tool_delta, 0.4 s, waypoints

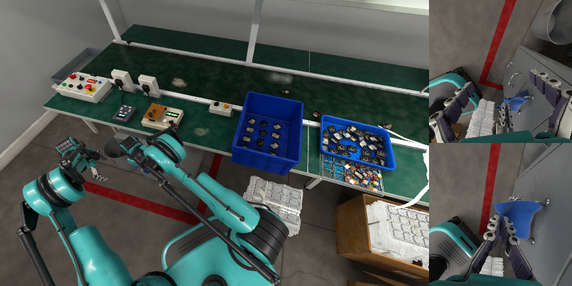R -423 986 475, -10 99 3, 30 0 95, 5. L -595 928 436, 13 99 4, -31 0 95, 116. Camera 1524, 0 84 55, 100 0 0

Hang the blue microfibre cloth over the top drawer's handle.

R500487500500500500540 L500500500
